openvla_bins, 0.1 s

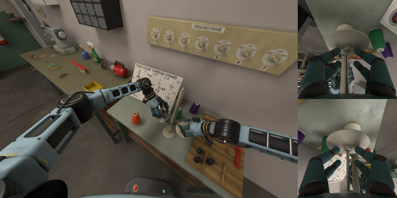R 198 150 554, -36 17 92, -81 44 -40, 34, tips 18 -25 131, 19 25 131, -19 25 131, -19 -24 131. L 87 90 608, 53 76 37, 50 -64 59, 31, tips 18 24 131, 19 -24 131, -19 -24 131, -19 24 131. Base. Camera 671, 0 -68 -74

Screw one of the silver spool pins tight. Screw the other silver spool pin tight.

128 128 128 128 128 128 78 128 128 128 128 128 128 128 128 128 128 128 128 128 127 128 128 111 111 53 128 126 127 128 131 127 128 131 127 128 125 127 128 128 128
